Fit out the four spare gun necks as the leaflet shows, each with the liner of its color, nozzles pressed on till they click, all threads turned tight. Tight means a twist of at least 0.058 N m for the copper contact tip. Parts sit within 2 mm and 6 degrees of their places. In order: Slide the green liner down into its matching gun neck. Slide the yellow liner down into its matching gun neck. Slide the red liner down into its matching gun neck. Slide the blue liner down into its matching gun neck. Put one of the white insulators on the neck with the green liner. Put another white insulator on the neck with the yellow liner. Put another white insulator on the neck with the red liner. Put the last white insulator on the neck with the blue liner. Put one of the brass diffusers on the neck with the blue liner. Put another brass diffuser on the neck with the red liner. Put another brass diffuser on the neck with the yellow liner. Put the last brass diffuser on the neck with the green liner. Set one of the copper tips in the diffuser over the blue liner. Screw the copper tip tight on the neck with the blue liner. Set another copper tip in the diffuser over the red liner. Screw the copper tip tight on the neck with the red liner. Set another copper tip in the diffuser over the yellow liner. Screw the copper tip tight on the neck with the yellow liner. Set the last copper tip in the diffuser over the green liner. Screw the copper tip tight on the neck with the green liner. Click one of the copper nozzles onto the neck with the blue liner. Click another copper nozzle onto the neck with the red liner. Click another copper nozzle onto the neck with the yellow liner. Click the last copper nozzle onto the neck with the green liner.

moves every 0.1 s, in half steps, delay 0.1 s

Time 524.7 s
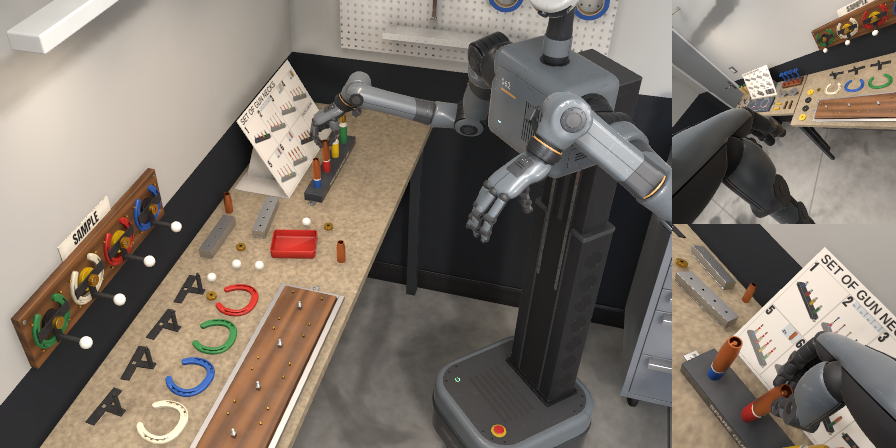C539 R485833761497600499400497504012t515532623i525560625m506561625r486543557e595799737 L574726525500600500590500544096t517513622i529394623m506393625r482393621e666734535

hold
R500498500t505533486i499482493m500482491
R500500500t502512497i499494498m500494497
Rt500499500i500501500m500501500
Ri500501500m500502500
Rt500499499i500502500m500503500
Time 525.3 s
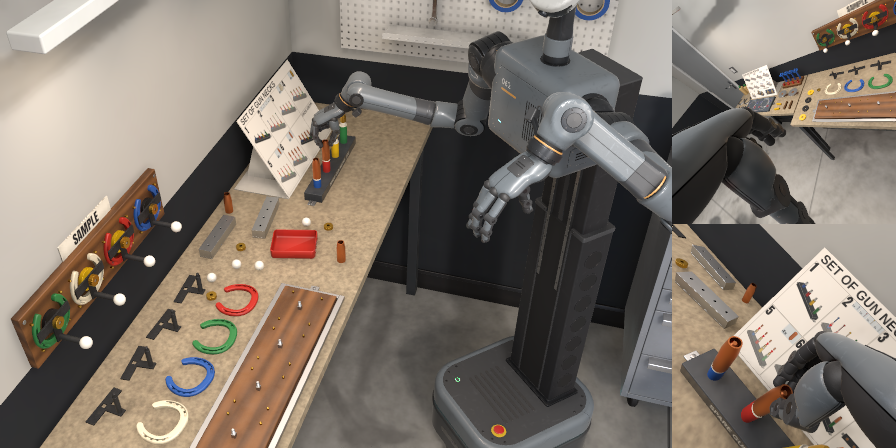C539 R485833761497600499400497503015t515530624i525561625m506561625r486543557e595798737 L574726525500600500590500544096t517513622i529394623m506393625r482393621e666734535

R500502500t500499500i500502500m500503500
Rt500496500i501506500m500506500r500499502
Rt501493500i501508499m500507499r500499505
Rt502495500r500499505
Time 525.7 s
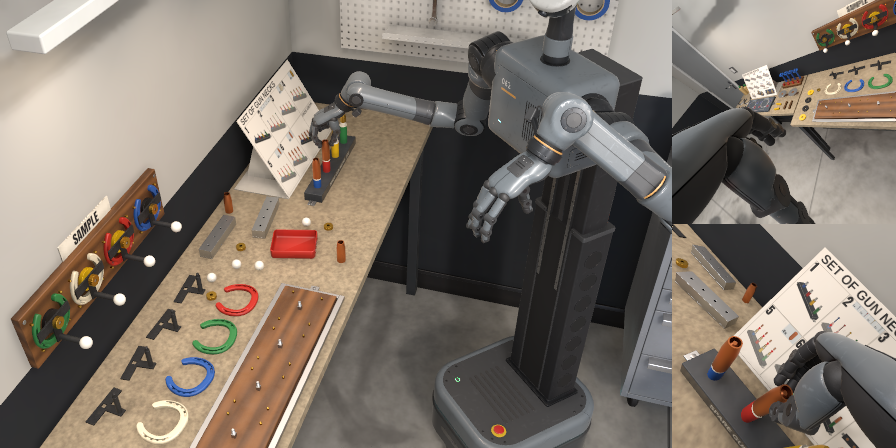C539 R485833761497600499400497503022t515527623i525565625m506566625r486543557e595798737 L574726525500600500590500544096t517513622i529394623m506393625r482393621e666734535

Rt501498500i500503500r500499505
R500498500t501500500r500499505
R500480500r500499504
R500462500500502500500
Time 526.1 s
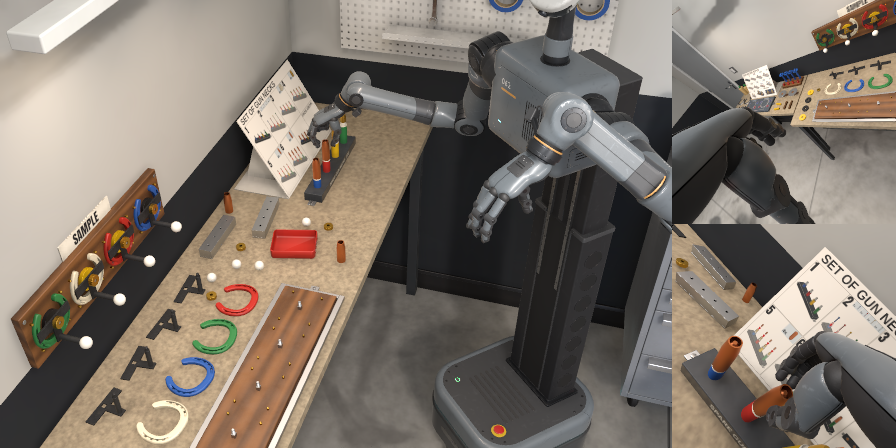C539 R485833761497600499400497503032t516523623i526571625m506571624r487541564e595798737 L574726525500600500590500544096t517513622i529394623m506393625r482393621e666734535

R501458499500514500500
R507464495500526500500
R512466489499532499500
R516466485500534497500
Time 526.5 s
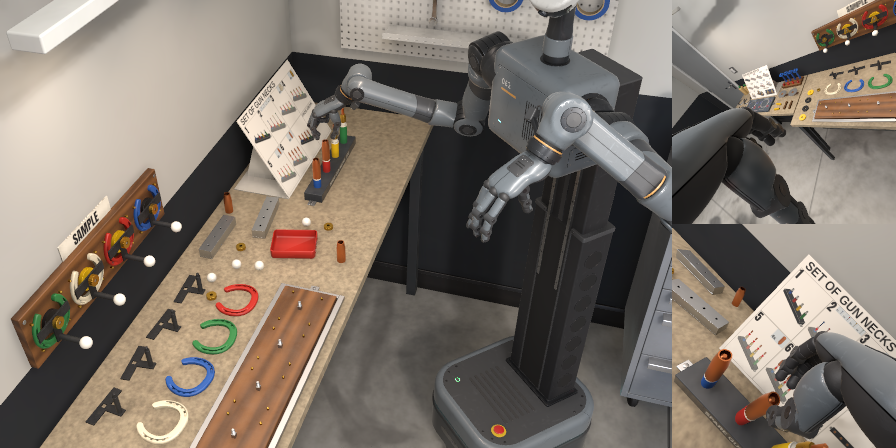C539 R485825761497600500401497513032t517523623i526571625m506571624r487541566e594799736 L574726525500600500590500544096t517513622i529394623m506393625r482393621e666734535

R520466481501534499500r500500501
R523468478501532499500
R523470478500532497500
R523474480499532499500
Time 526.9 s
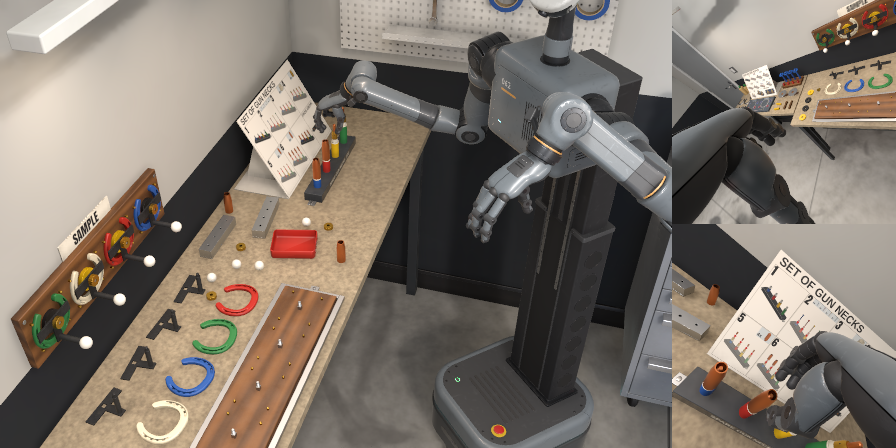C539 R490817757498600500407498538032t517523623i526571625m506571624r487541567e595801729 L574726525500600500590500544096t517513622i529394623m506393625r482393621e666734535

R523478480499532499500e502504486
R520480481500532497500e501500501
R518482484500532497500e494500497
R515484487499530499500
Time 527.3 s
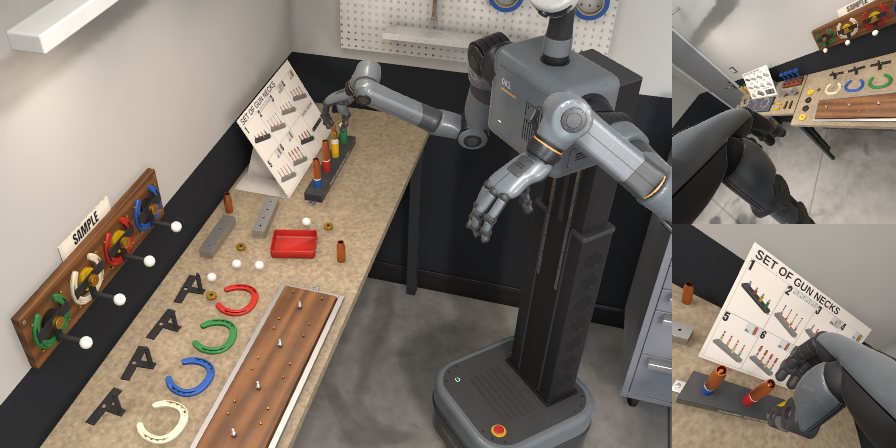C539 R494812753499600500418499557032t517523623i526571625m506571624r487541567e595803726 L574726525500600500590500544096t517513622i529394623m506393625r482393621e666734535

R508490491500518500500
R503498497501506499500
hold
hold
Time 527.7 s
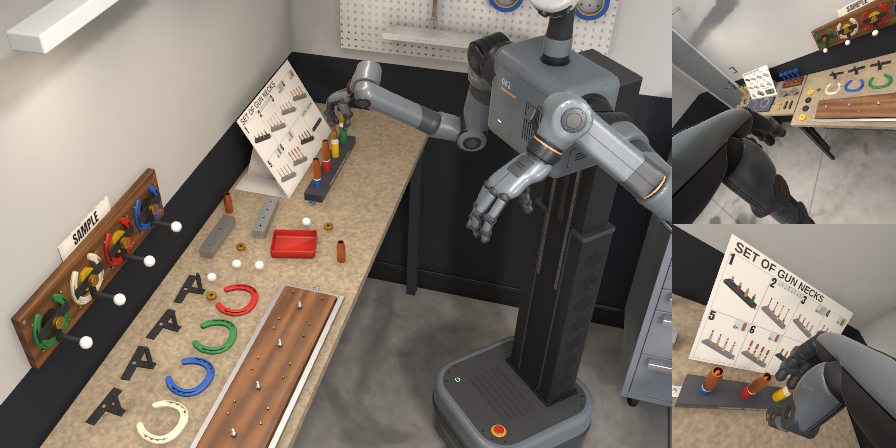C539 R497810750500600500429500571032t517523623i526571625m506571624r487541567e594803724 L574726525500600500590500544096t517513622i529394623m506393625r482393621e666734535

hold
B506500500
B517500500
B530500500
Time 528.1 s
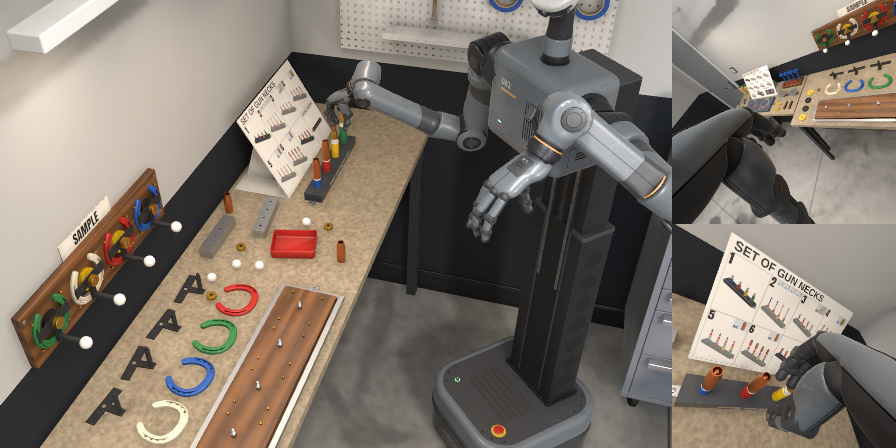C539 R496809751500600500429500570032t517523623i526571625m506571624r487541567e593803724 L574726525500600500590500544096t517513622i529394623m506393625r482393621e665734534

B541500501
B551500501
B558500501
B562500501
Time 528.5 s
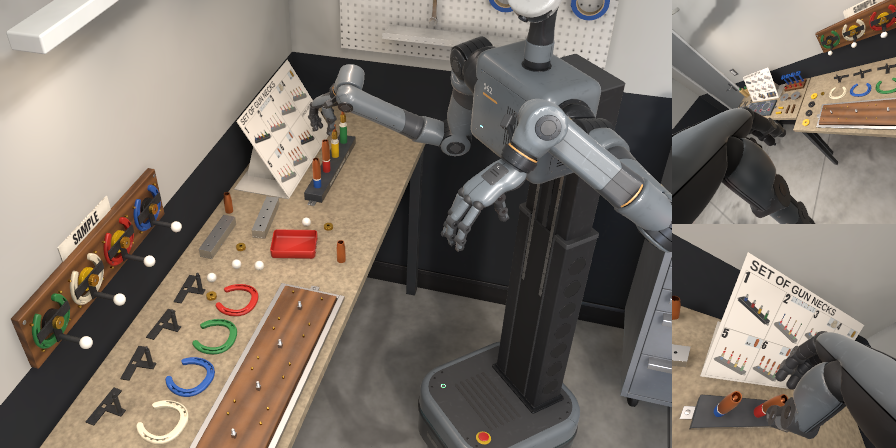C539 R481809743500600500429500570032t517523623i526571625m506571624r487541567e578803716 L558726517500600500590500544096t517513622i529394623m506393625r482393621e650734527

B563500501
B563500501
B560500500
B555500500
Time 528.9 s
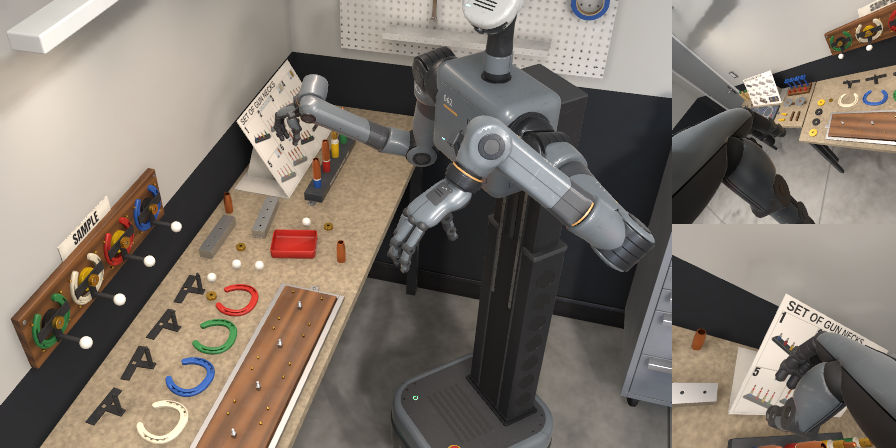C539 R456810731500600500429500570032t517523623i526571625m506571624r487541567e553803704 L533726505500600500590500544096t517513622i529394623m506393625r482393621e625734515

B547500500
B537500500
B526500500
B514500500
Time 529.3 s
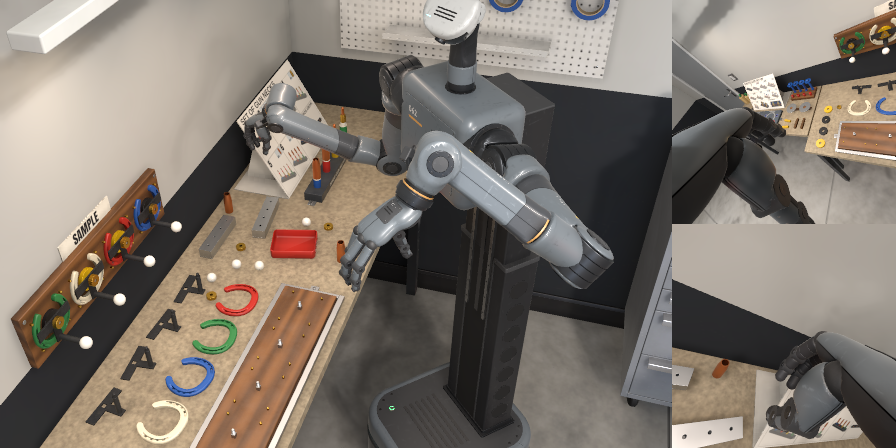C539 R436810721500600500429500570032t517523623i526571625m506571624r487541567e534803695 L513726495501600501590499544096t517513622i529394623m506393625r482393621e607734506

hold
hold
hold
hold
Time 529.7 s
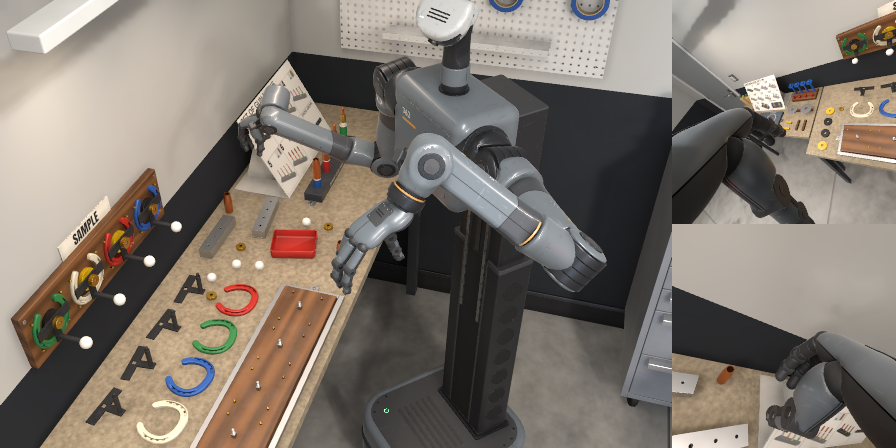C539 R434810720500600500429500570032t517523623i526571625m506571624r487541567e531803693 L511726494500600500590500544096t517513622i529394623m506393625r482393621e603734504

hold
hold
hold
hold
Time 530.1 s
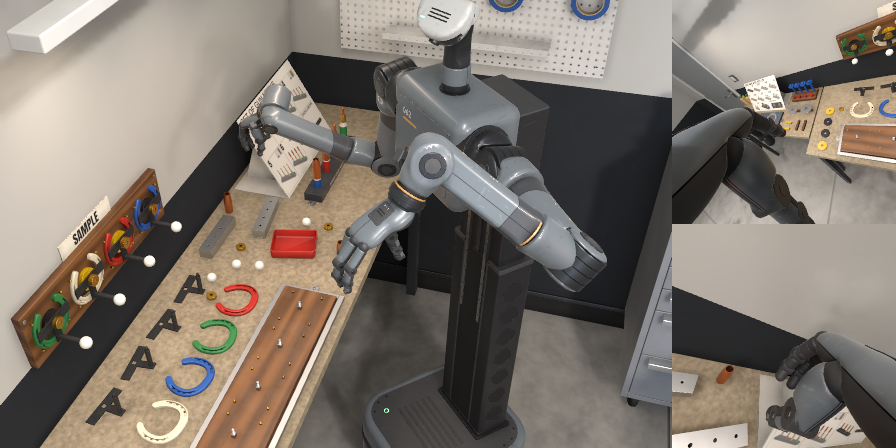C539 R433810720500600500429500570032t517523623i526571625m506571624r487541567e531803693 L511726494500600500590500544096t517513622i529394623m506393625r482393621e603734504

hold
hold
R487512499500514500500
R474524498500528500500
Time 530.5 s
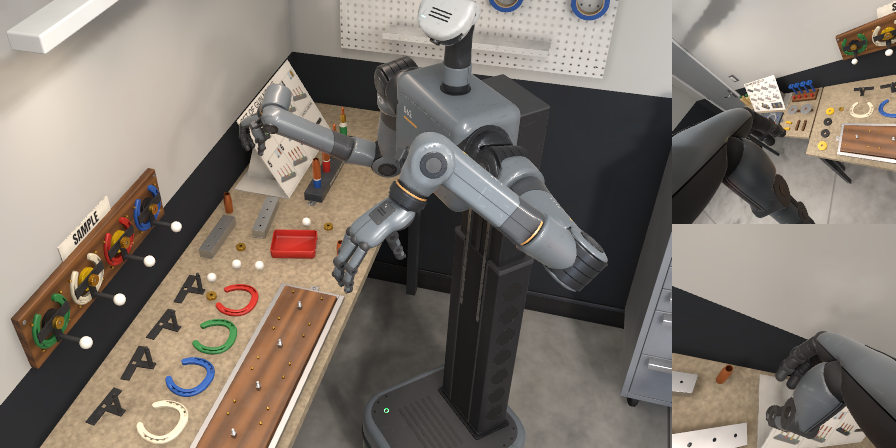C539 R434810720500600500429500570032t517523623i526571625m506571624r487541567e531803693 L511726494500600500590500544096t517513622i529394623m506393625r482393621e603734504

R462534498500534500500
R452544500500534500500
R446550500501534501500
R442554499501534501500
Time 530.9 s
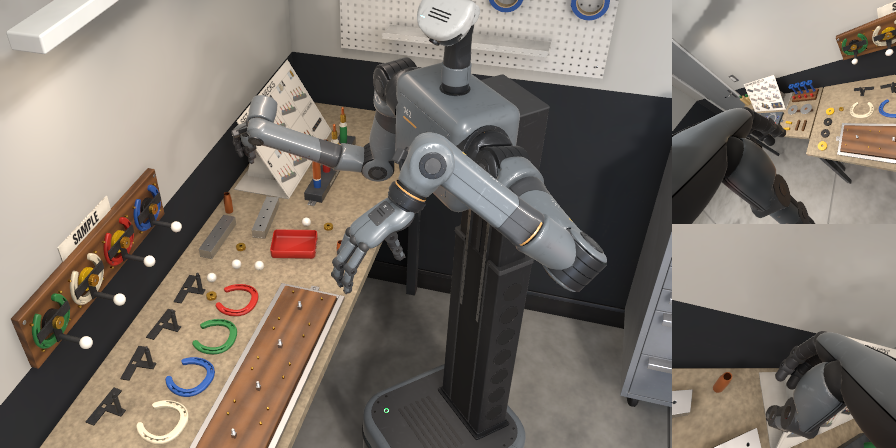C539 R426817720500600499447501585032t517523623i526571625m506571624r487541567e522803689 L511726494500600500590500544096t517513622i529394623m506393625r482393621e603734504

R445554498501534501500
R449552500501534501500
R460550499500532500500
R470544500500532500500
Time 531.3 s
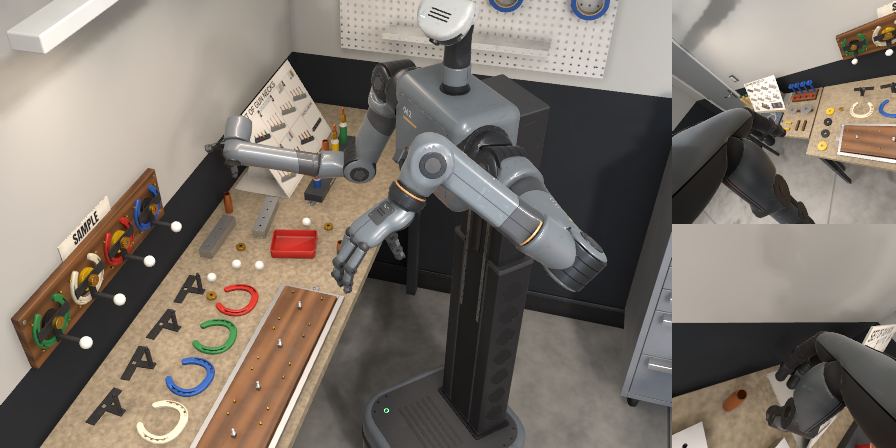C539 R414829719500600500471500596032t517523623i526571625m506571624r487541567e509800684 L511726494500600500590500544096t517513622i529394623m506393625r482393621e603734504

R484538499501526501500
R494532500501516501500
R501520501
R501504501500502500500
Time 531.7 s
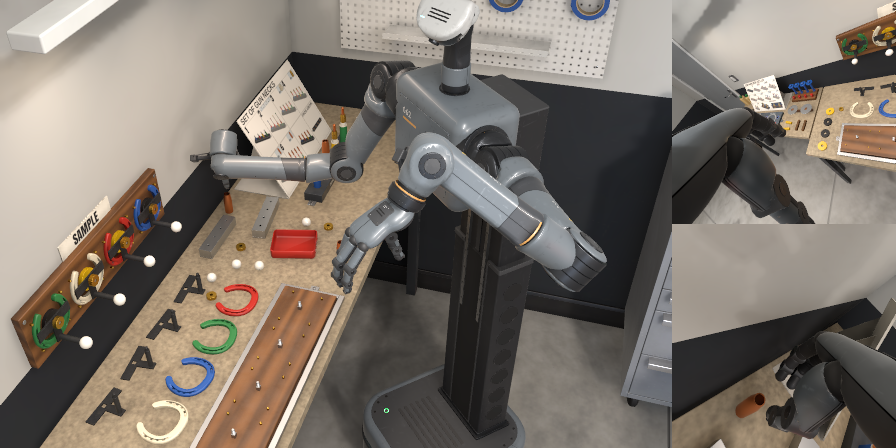C539 R410837719500600500490500599032t517523623i526571625m506571624r487541567e502798681 L511726494500600500590500544096t517513622i529394623m506393625r482393621e603734504

hold
hold
R493516502
R486534504
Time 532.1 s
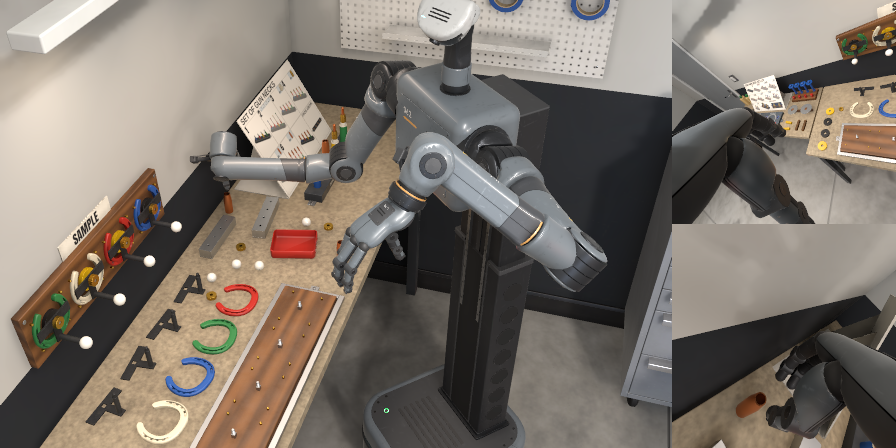C539 R410838719500600500491500600032t517523623i526571625m506571624r487541567e502798681 L511726494500600500590500544096t517513622i529394623m506393625r482393621e603734504

R489544503
R496548502
R500544500
R501532501t500502500i500497500m500497500
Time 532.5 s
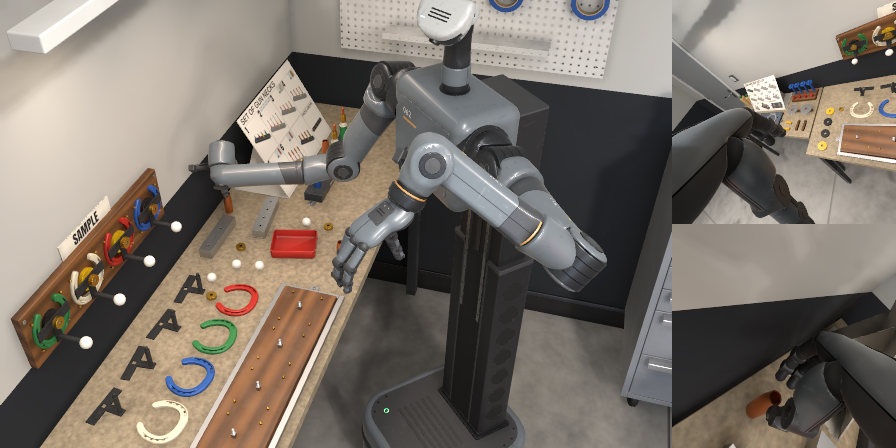C539 R408847720500600500491500600032t517523623i526571625m506571624r487541567e500797681 L511726494500600500590500544096t517513622i529394623m506393625r482393621e603734504

R501518501t500504500i499494500m500495500
R500508500m500495500
Rt500503500i499494500m500495500
Rt500503500i499494500m500495500
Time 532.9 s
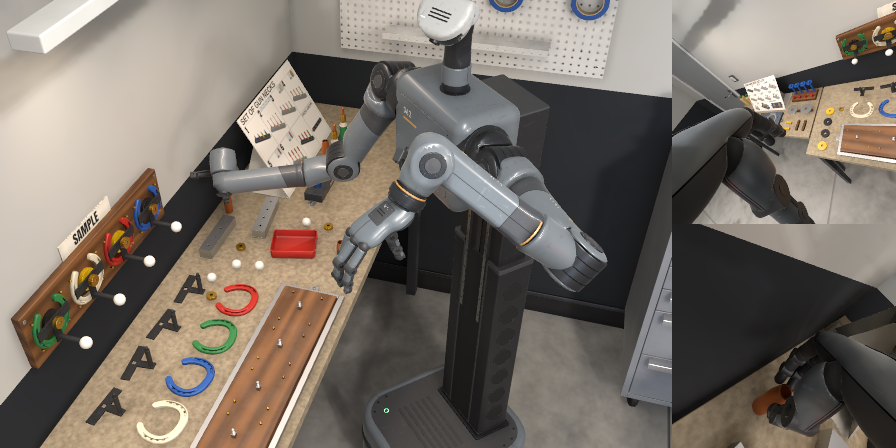C539 R408852720500600500491500600024t517526623i525566625m506566624r487541567e500797681 L511726494500600500590500544096t517513622i529394623m506393625r482393621e603734504

Rt500503500i499494500m500495500
Rt500503500m500495500
Rt500499500i500499499m500495500
Rt500504499i500496498m500499499
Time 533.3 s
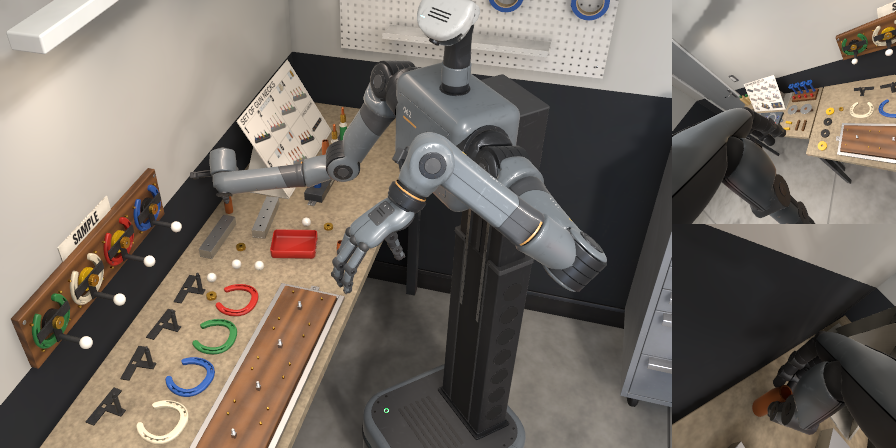C539 R408852720500600500491500600017t517527624i525561625m506561625r487541567e500797681 L511726494500600500590500544096t517513622i529394623m506393625r482393621e603734504

Rt501513497i499492498m500496498r500500497
Rt501517496i499492498m500495497
Rt502515496r500500497
Rt502515496i499491497m500493497r500500497
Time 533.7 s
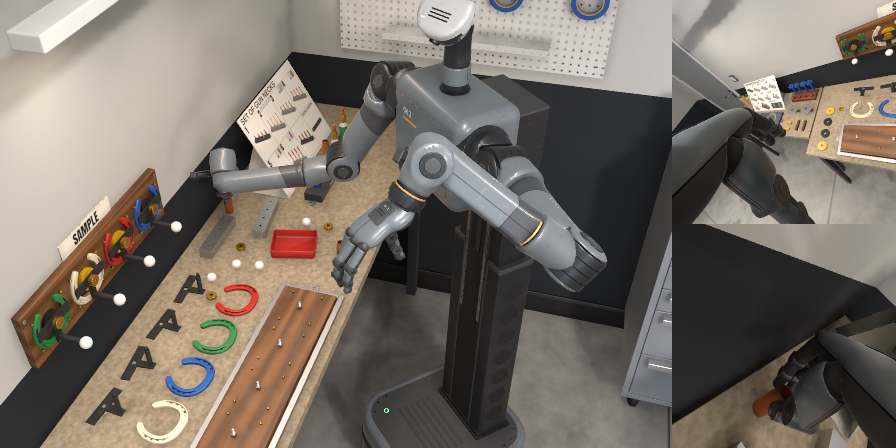C539 R408852720500600500491500600015t516528623i525559625m506560624r487541565e500797681 L511726494500600500590500544096t517513622i529394623m506393625r482393621e603734504

R500498500500498500500r500500497
R500480500500494500500r500500497
R501456501500490500500
R503428503500484500500r500500497e519508515
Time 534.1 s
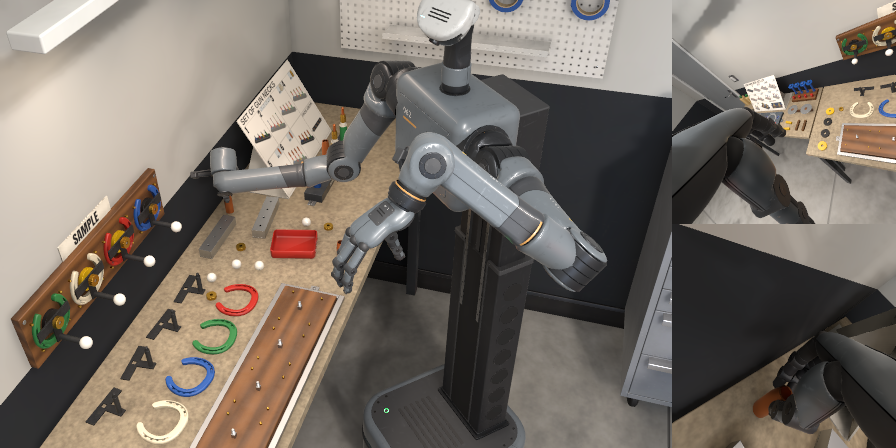C539 R408850720500600500489500599014t516529623i525559625m506560624r487541561e501797681 L511726494500600500590500544096t517513622i529394623m506393625r482393621e603734504

R504406501500478500500t502516496e518506519
R507396504500476500500t503518495i499489497m500492497r500501498
R512394505499478499500t503520494i499488496m500491496r500501498
R516396509499478499500t503521493m500490495
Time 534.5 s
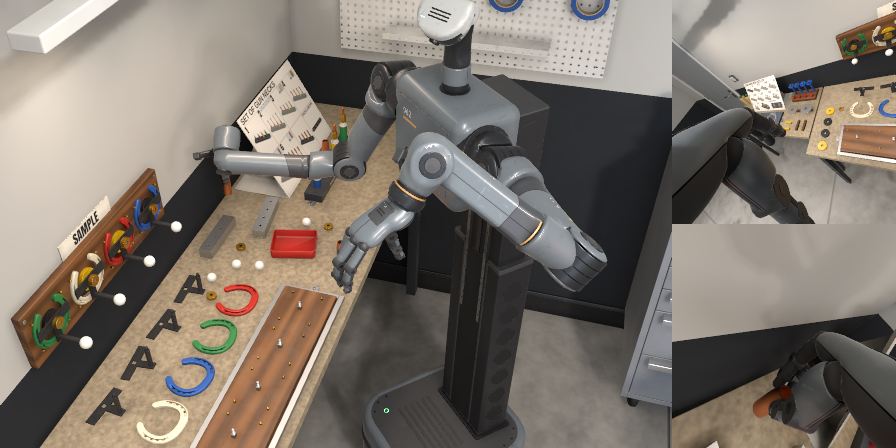C539 R409831720500600500474499597014t516529623i525559625m506560625r487541558e504798684 L511726494500600500590500544096t517513622i529394623m506393625r482393621e603734504

R520400510500476500500r500501499
R528412514500476500500
R535422518499478499500
R541438521499478499500e521502530
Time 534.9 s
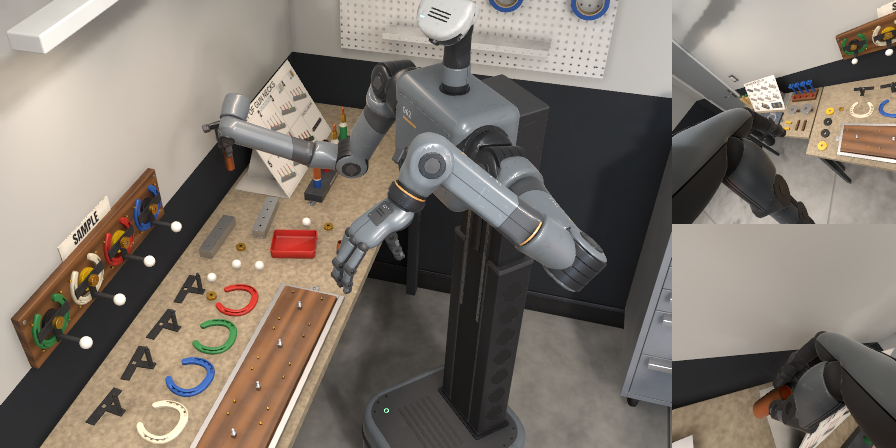C539 R413810723500600500457499590014t517529623i525559625m506560625r486542557e507799688 L511726494500600500590500544096t517513622i529394623m506393625r482393621e603734504

R545454525500476500500
R551470530500476500500
R560484532500476500500
R570498536500476500500
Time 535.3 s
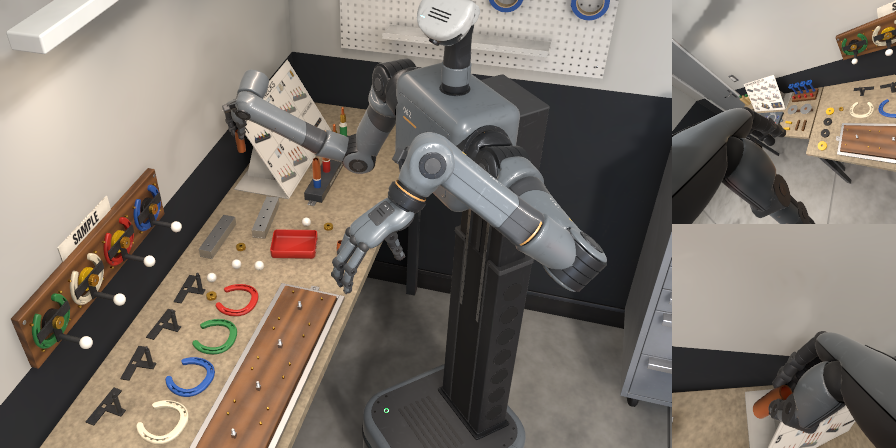C539 R423799728500600500442500581014t517529623i525559625m506560625r486542557e513800694 L511726494500600500590500544096t517513622i529394623m506393625r482393621e603734504

R580508543499478499500
R587516547500478497500
R586524545501478499500e596502514
R568532538500478500500e600490526
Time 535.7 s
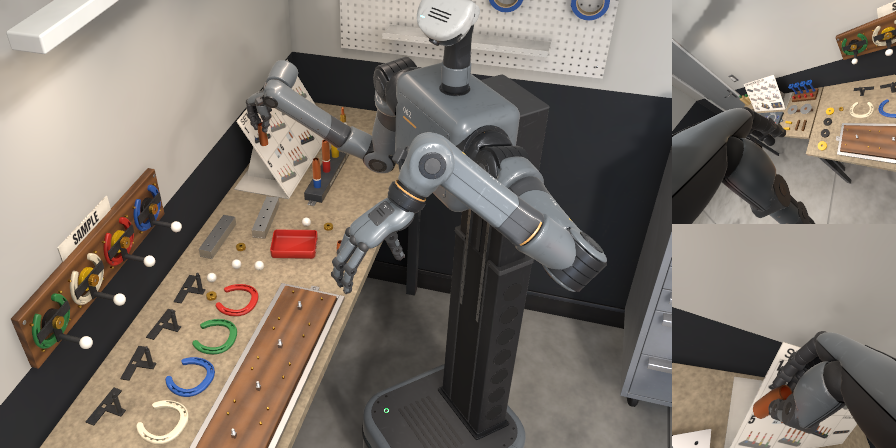C539 R440801737500600500428500570014t517529623i525559625m506560625r486542557e530802697 L511726494500600500590500544096t517513622i529394623m506393625r482393621e603734504

R548536527500478500500e592480535
R525524514499486499500e556484524
R507508504e519494509
R499500499500500500500
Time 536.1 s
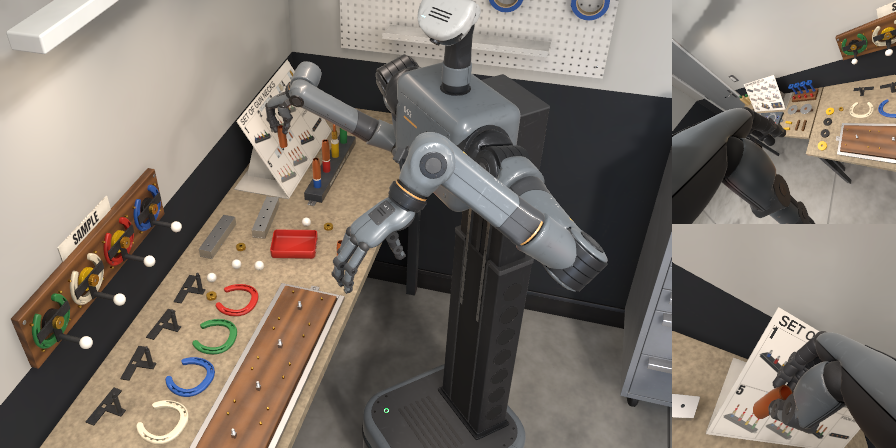C539 R452808743500600500419500559014t517529623i525559625m506560625r486542557e548799702 L511726494500600500590500544096t517513622i529394623m506393625r482393621e603734504

hold
hold
B492500500
B478500500
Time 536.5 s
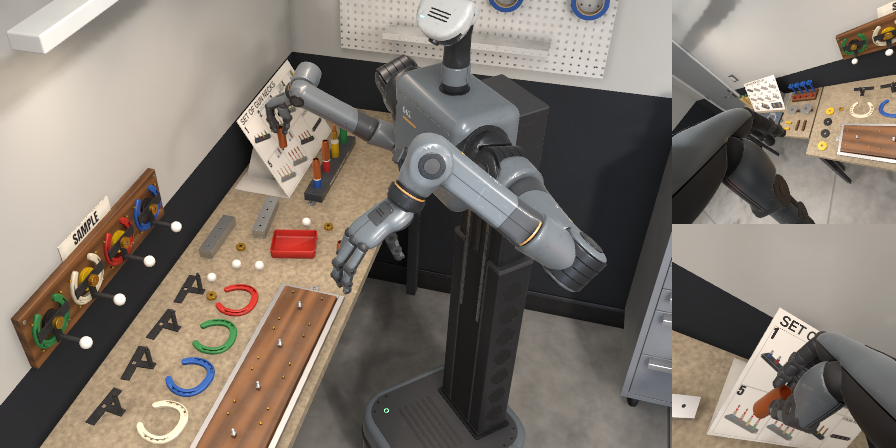C539 R451808743500600500419500558014t517529623i525559625m506560625r486542557e548799703 L511726494500600501590500544096t517513622i529394623m506393625r482393621e603734504

B463500500
B452500500
B444500500
B442500500
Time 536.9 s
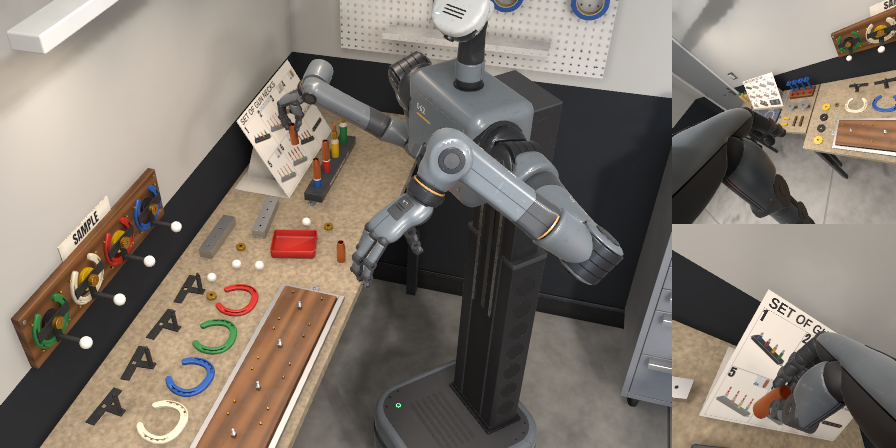C539 R463808749501600500419500558014t517529623i525559625m506560625r486542557e561799709 L523726500501600501590499544096t517513622i529394623m506393625r482393621e616734510

B446500500
B455500500
B467500500
B481500500
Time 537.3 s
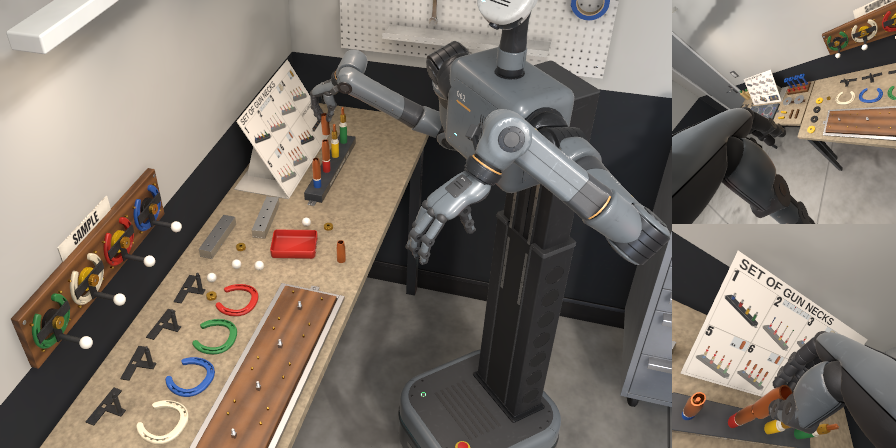C539 R486807760500600500419500558014t517529623i525559625m506560625r486542557e582799719 L546725511500600500590500544096t517513622i529394623m506393625r482393621e637734521

hold
hold
hold
hold
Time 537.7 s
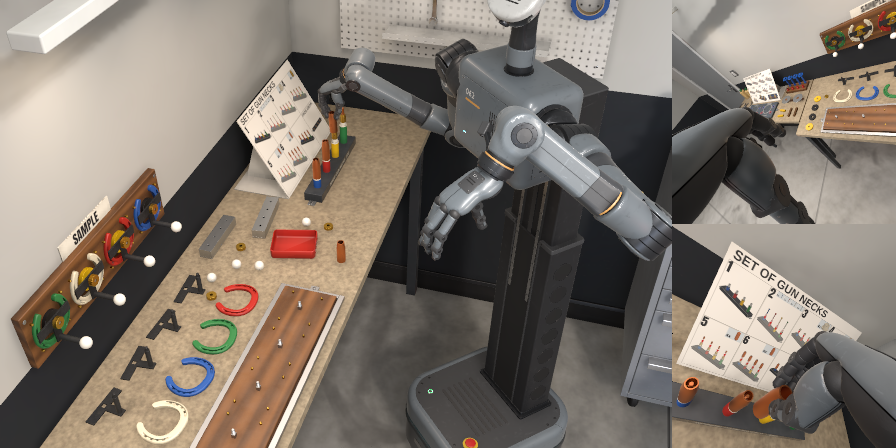C539 R490808762500600500419500558014t517529623i525559625m506560625r486542557e586799721 L550726513500600500590500544096t517513622i529394623m506393625r482393621e642734523

hold
hold
R506494527500488503500
R505490551499474504500
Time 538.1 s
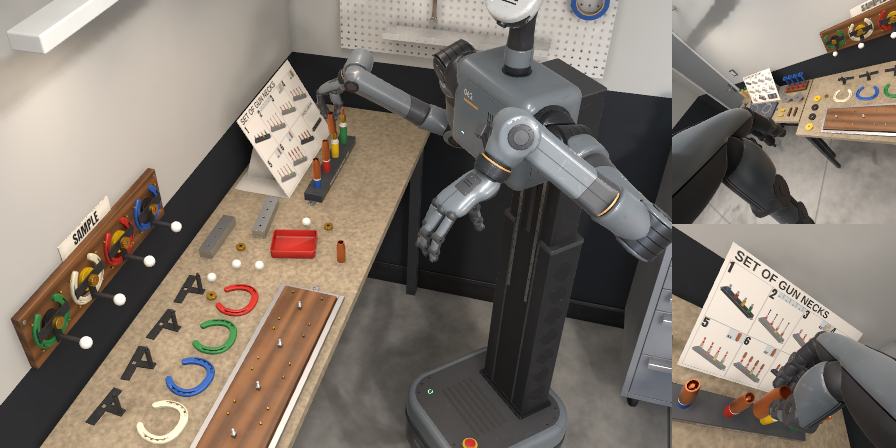C539 R490808762500600500419500558014t517529623i525559625m506560625r486542557e586799721 L549726513500600500590500544096t517513622i529394623m506393625r482393621e642734523

R506490570497470506500
R510492582499470507500
R511500575499470507500
R508510556499472504500
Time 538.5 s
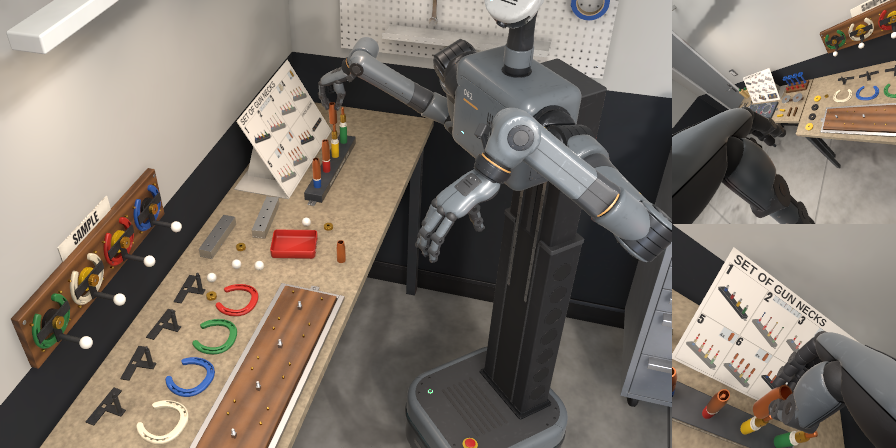C539 R491806776496600499409497540014t517529623i525559625m506560625r486542557e588794730 L549726513500600501590500544096t517513622i529394623m506393625r482393621e642734523

R506522529500482503500
R500528508500494503500
R499518499
R500506497500500500500
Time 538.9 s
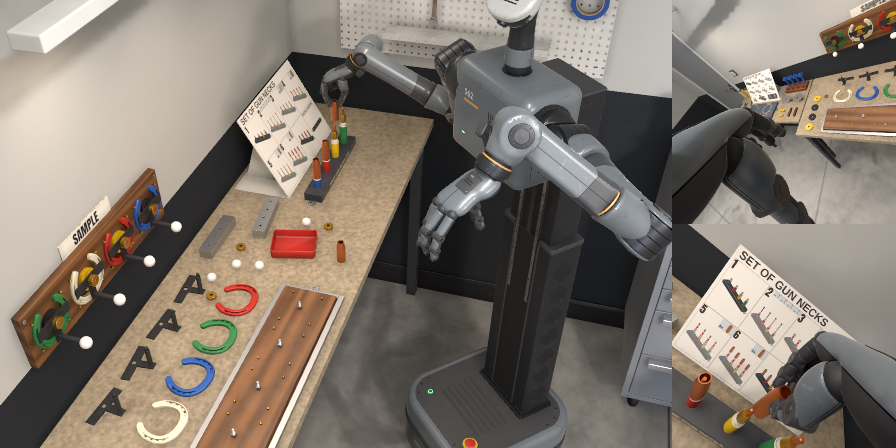C539 R492810784493600497404494527014t517529623i525559625m506560625r486542557e590792733 L549726513500600500590500544096t517513622i529394623m506393625r482393621e642734523

hold
hold
R499502499
R497508494
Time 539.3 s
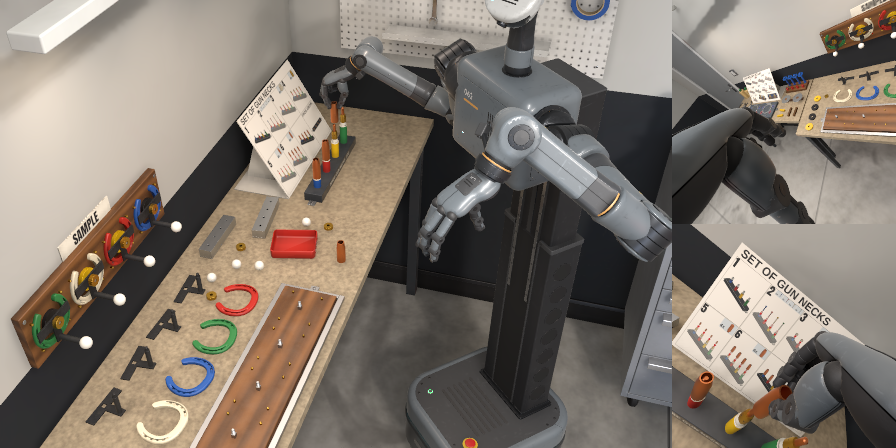C539 R492811784493600497404494527014t517529623i525559625m506560625r486542557e590792733 L549726513500600500590500544096t517513622i529394623m506393625r482393621e642734523

R497514494
R499518499501500499500
R500520500
R500520500
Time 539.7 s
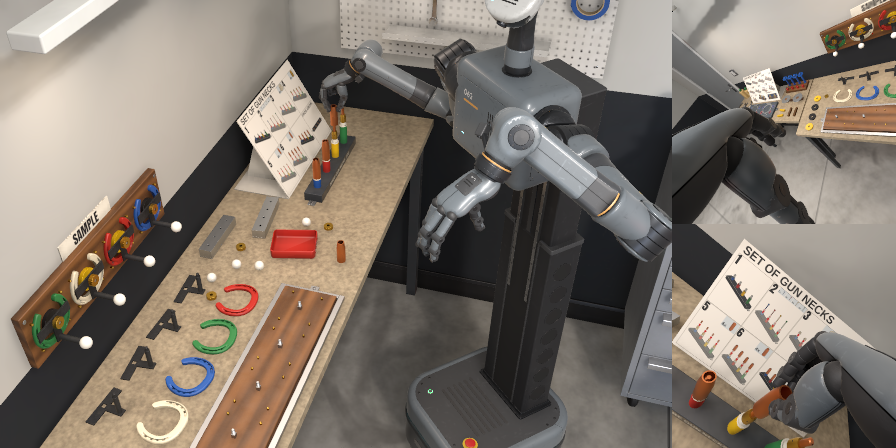C539 R492814783494600498404495527014t517529623i525559625m506560625r486542557e590793732 L549726513500600500590500544096t517513622i529394623m506393625r482393621e642734523

R500520500
R500518500
R501516499
R501512499
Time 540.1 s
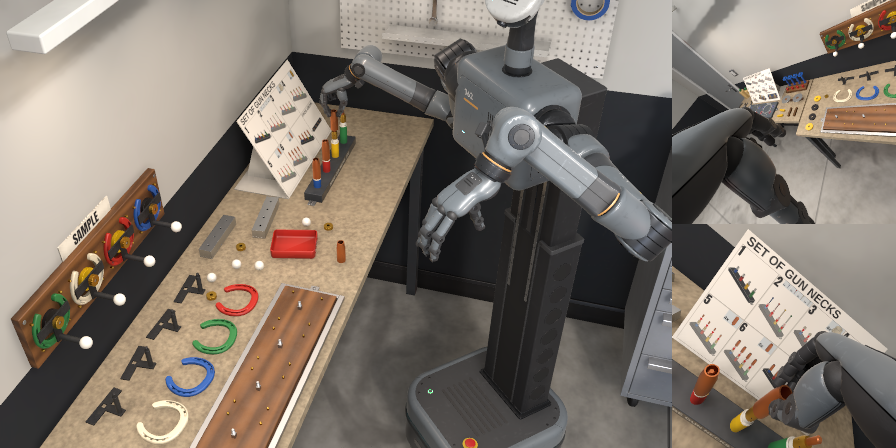C539 R492819783494600498404495527014t517529623i525559625m506560625r486542557e590793731 L549726513500600500590500544096t517513622i529394623m506393625r482393621e642734523

R500512500
R500514500
R500518500
R500520500t504520493
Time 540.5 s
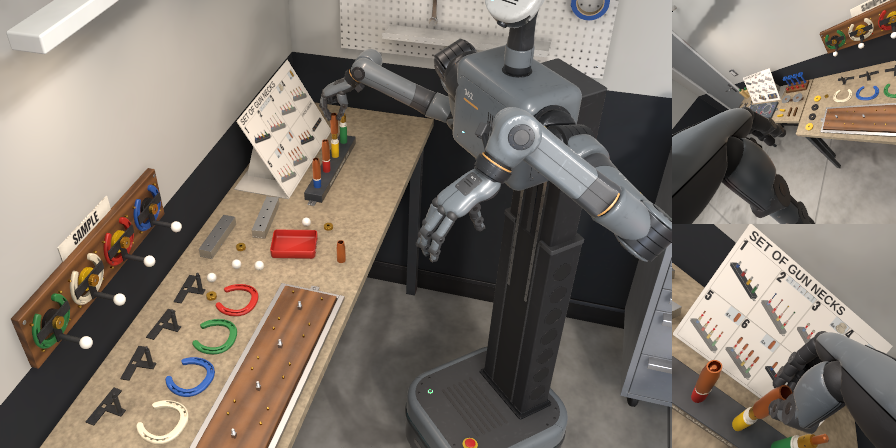C539 R492822783494600498404495527014t517529623i525559625m506560625r486542557e590794730 L549726513500600500590500544096t517513622i529394623m506393625r482393621e642734523

R500518500
R500516500
R501514501
R501510501
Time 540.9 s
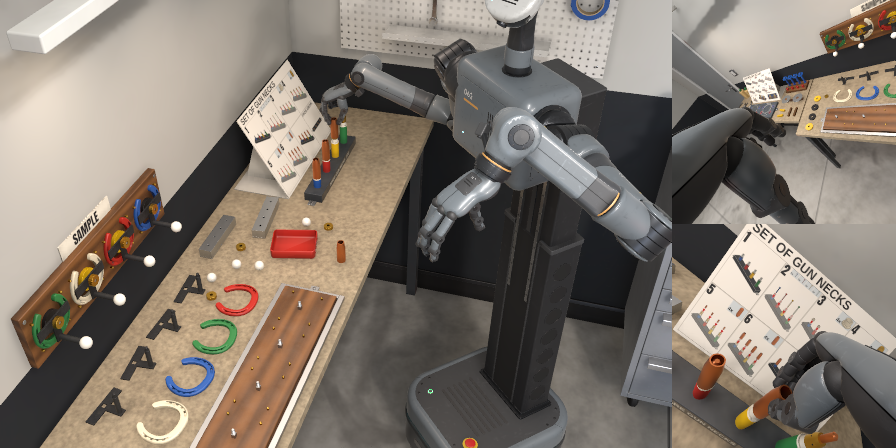C539 R491826783494600498404495527013t518529623i525559625m506560624r486542557e590794729 L549726513500600500590500544096t517513622i529394623m506393625r482393621e642734523

R500508500
R501508499
hold
hold
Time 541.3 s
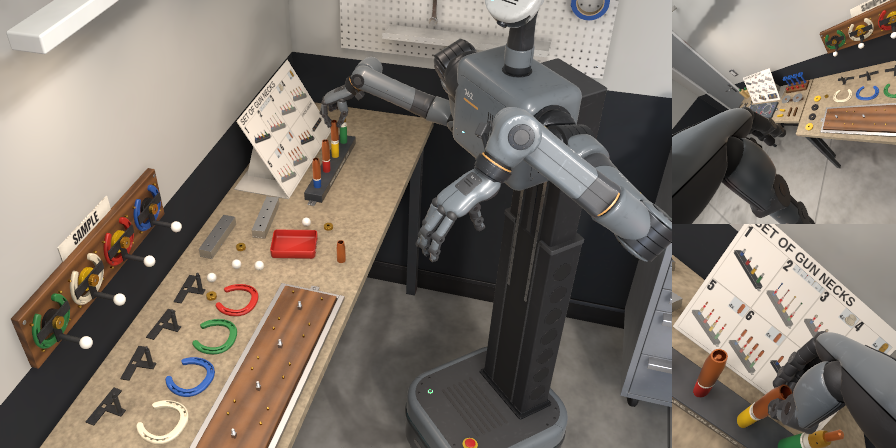C539 R492828783494600498404495527013t518530623i525559625m506560624r486542557e590795728 L549726513500600500590500544096t517513622i529394623m506393625r482393621e642734523

hold
R500504500t504531487i499482492m500485492
R500508500t506541479i498476489m500480489
R500512500t506542478m500479488
R500516500t506542478i498475488m500478487
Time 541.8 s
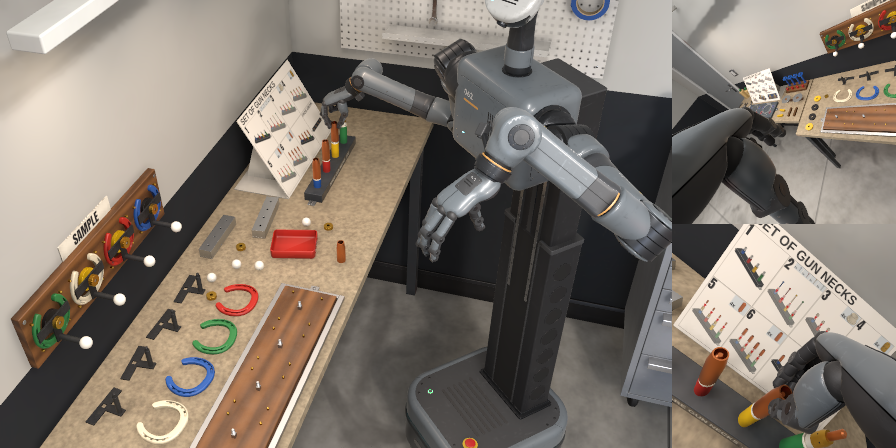C539 R492829783494600498404495527013t517530623i525559625m506560625r486542557e590795728 L549726513500600500590500544096t517513622i529394623m506393625r482393621e642734523

R501520499
R501528499m500477487
R500536500
R501542501
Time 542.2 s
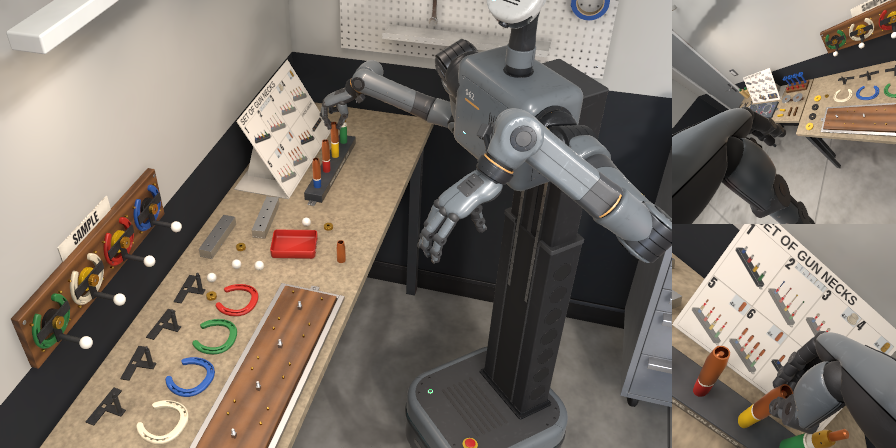C539 R491830783493600499404493527012t517531623i525559625m506560625r486542557e590795727 L550726512500600501590500544096t517513622i529394623m506393625r482393621e642734523

R501544501
R501544501
R501546501
hold
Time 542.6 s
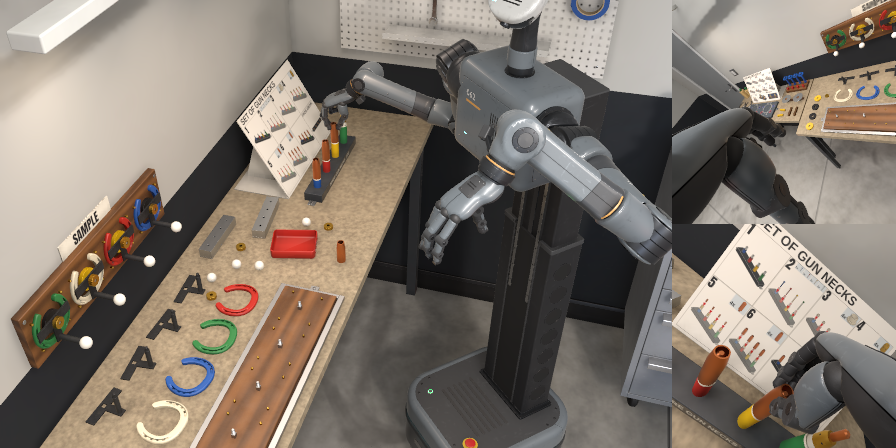C539 R491830783492600500404492527012t517531623i525559625m506560625r486542557e590795727 L551726511500600501590500544096t517513622i529394623m506393625r482393621e642734523

hold
R501530501
R501518501
R499508501
R500500500
